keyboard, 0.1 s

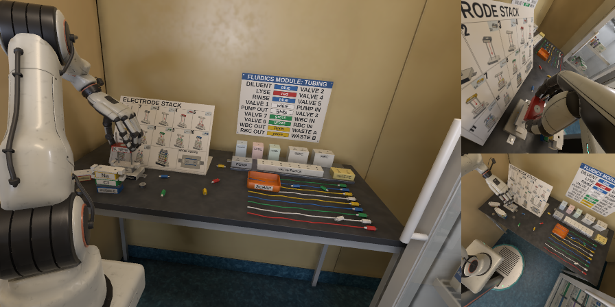R -382 366 879, 0 100 0, 99 0 -10, 69, tips 24 27 179, 32 118 179, 6 118 180, -18 123 173, -39 126 155. Base. Camera 500, 3 39 92, 100 -9 0

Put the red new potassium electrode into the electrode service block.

> f13 x15
